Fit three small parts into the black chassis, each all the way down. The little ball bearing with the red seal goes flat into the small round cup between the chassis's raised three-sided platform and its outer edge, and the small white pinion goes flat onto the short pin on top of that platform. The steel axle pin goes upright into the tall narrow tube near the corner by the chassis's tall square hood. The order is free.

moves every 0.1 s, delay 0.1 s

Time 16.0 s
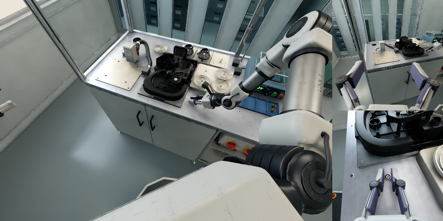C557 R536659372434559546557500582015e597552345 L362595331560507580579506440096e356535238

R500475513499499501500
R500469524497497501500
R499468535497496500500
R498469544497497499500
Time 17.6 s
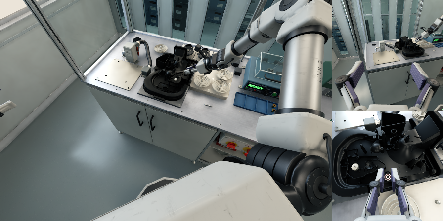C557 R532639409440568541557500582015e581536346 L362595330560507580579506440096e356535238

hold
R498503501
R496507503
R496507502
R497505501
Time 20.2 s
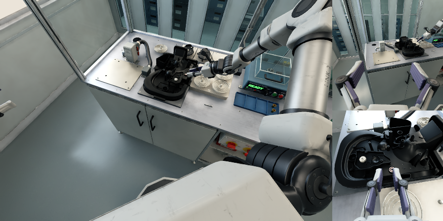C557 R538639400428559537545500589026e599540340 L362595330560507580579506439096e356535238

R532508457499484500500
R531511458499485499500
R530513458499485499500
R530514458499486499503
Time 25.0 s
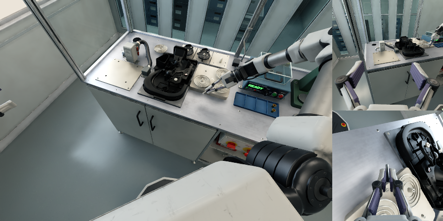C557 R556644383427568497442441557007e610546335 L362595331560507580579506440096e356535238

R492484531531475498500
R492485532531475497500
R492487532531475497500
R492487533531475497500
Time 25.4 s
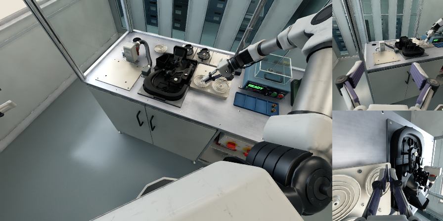C557 R554639395430571500429430511007e600542341 L362595331560507580580506440096e356535238

R492488533531475498500
R492489534531475498500
R492490534530475497500
R492491533530475497500
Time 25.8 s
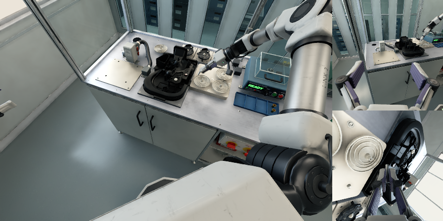C557 R550634409432573505432440458007e589543346 L362595330560507580580506440096e356535238

R491492534531474497500
R491493534532474498500
R490495532531476498500
R490497528528478498500
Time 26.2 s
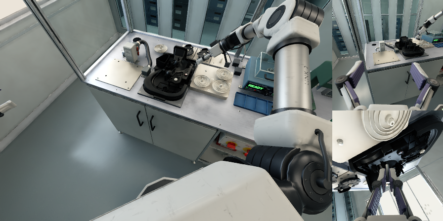C558 R546632424431572512458474413007e580549351 L362595330560507580580506440096e356534238

R491500523525481498500
R493502518521484499500
R494503512515488499500
R495504507509493500500
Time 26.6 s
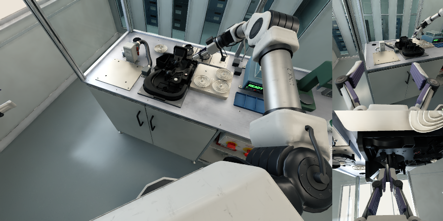C558 R543633431430570515476497403007e574556353 L362595330560507580579506440096e356534238

R496504503
hold
hold
hold
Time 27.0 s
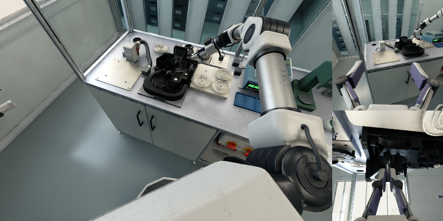C558 R542634432429569516478500402007e573559354 L362595330560507580579506440096e356534238

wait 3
R501500499
hold
R501499498
hold
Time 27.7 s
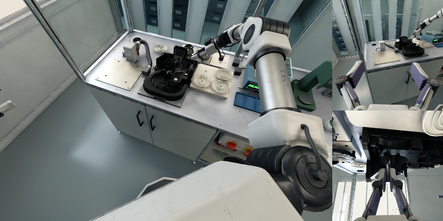C558 R542634432429569516478500402007e573559354 L362595330560507580579506440096e356534238

hold
R499502499499500501500
R498505499498499503500
R498506499
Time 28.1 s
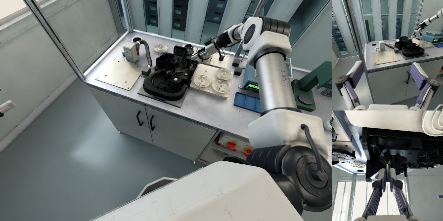C557 R542635432429569515478498402007e572562355 L362595330560507580579506440096e356534238

R500504498
R501502497
R502500497
R501500498499500496500
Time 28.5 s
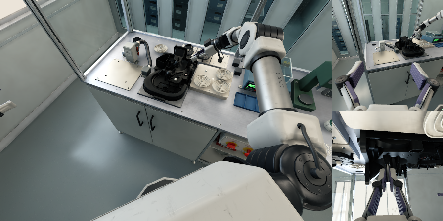C558 R541636432427567514479497402007e573563355 L362595330560507580579506440096e356534238

R500499499498500491500
R497498499497500487500
R495498499497500486500
R496498499498500490500
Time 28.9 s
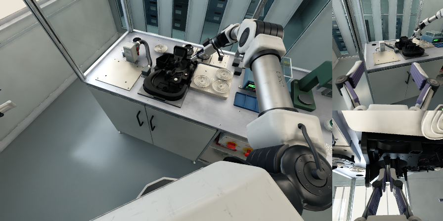C558 R541637432436576512479497402007e569560355 L362595330560507580579506440096e356534238

hold
hold
hold
hold
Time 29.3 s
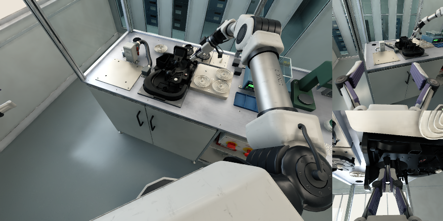C558 R540636433441580511478497402007e568559355 L362595330560507580579506440096e356534238

hold
R499499498
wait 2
R499499498
R499500498
R499502498
R500505498
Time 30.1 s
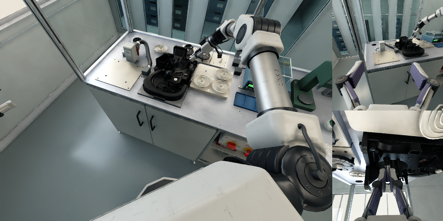C558 R540637433441580511478497402007e567559355 L362595330560507580579506440096e356535238

R500507498
R500507498
R500505498
R500503498
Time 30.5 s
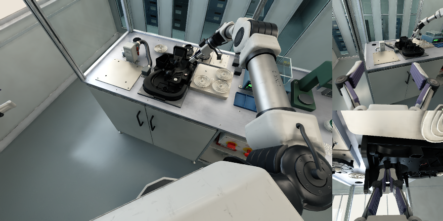C558 R540640432441580510478497402007e567561355 L362595330560507580579506440096e356534238

hold
hold
hold
R501501498500500500510
hold
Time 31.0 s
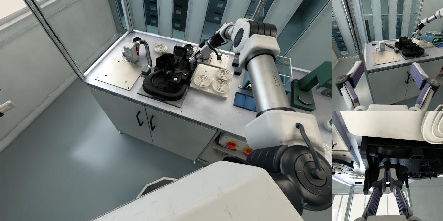C557 R540640433441580511478497402008e567562355 L362595330560507580579506440096e356535238

hold
hold
R502497498
R504497498
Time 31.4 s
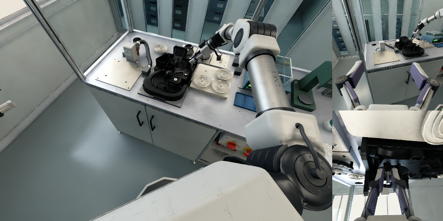C558 R540640432441580511478497402017e567562355 L362595330560507580579506440096e356534238

R508495497
R513491495
R517483494500500500507
R520474494
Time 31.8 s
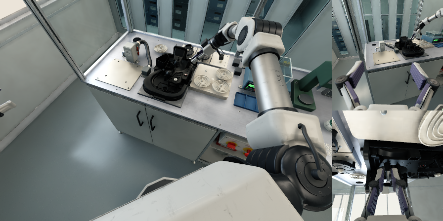C558 R545636431441580511478497402021e571558354 L362595330560507580579506440096e356534238

R519467494500500500529
R515463495
R511464496500500500525
R508470497
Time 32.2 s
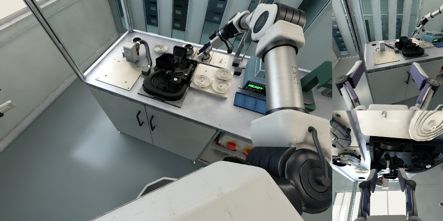C557 R551624430441580511478498402057e577548351 L362595330560507580579506440096e356535238

R505479497
R502490498
hold
hold
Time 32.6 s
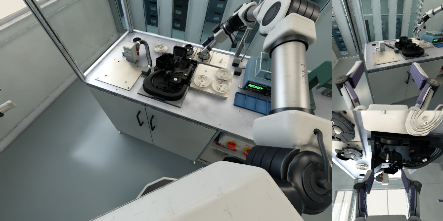C557 R552618430441580511478497402060e578545350 L362595330560507580579506440096e356535238

hold
hold
hold
hold
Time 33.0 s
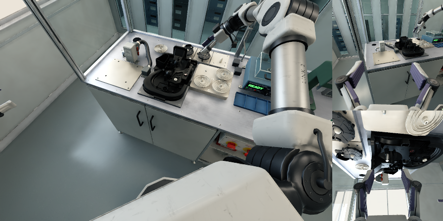C558 R552618430441580511478497402060e578545350 L362595330560507580579506440096e356534238

hold
hold
hold
hold
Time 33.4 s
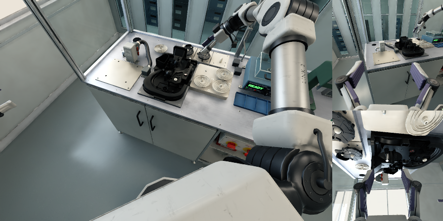C558 R552618430441580511478497402060e578545350 L362595330560507580579506440096e356535238

done
